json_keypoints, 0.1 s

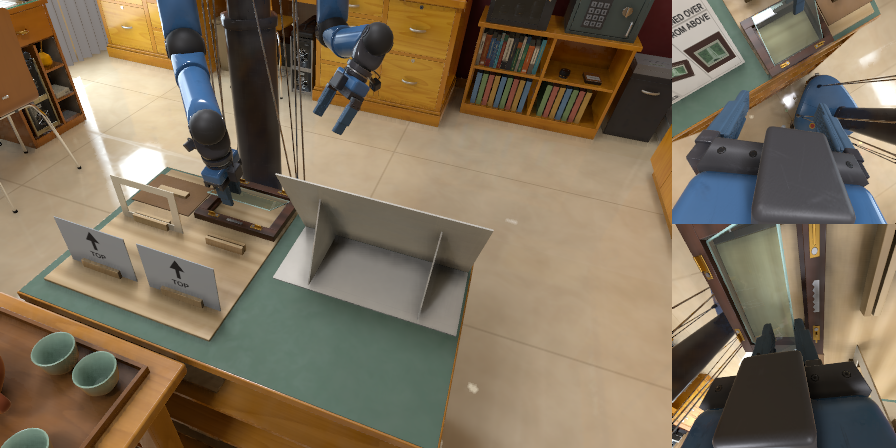R 473 -161 73, -18 14 -97, 76 -60 -23, 30. L 415 108 222, 11 -55 -83, -98 -20 0, 94. Base. Camera 1388 -208 772, -70 26 -66, 30 95 5
{"right": {"points": [494.0, -178.5, 190.0, 453.6, -146.3, 78.9, 491.8, -176.6, 67.5]}, "left": {"points": [402.2, 173.6, 321.7, 359.4, 96.5, 222.4, 471.1, 119.4, 221.9]}, "base": [0.0, 0.0, 0.000]}

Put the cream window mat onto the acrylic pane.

{"right": {"points": [500.2, -183.6, 171.9, 460.3, -151.7, 60.5, 498.5, -182.0, 49.3]}, "left": {"points": [402.3, 173.7, 321.7, 359.5, 96.5, 222.3, 471.2, 119.4, 221.9]}, "base": [0.0, -0.2, 0.000]}
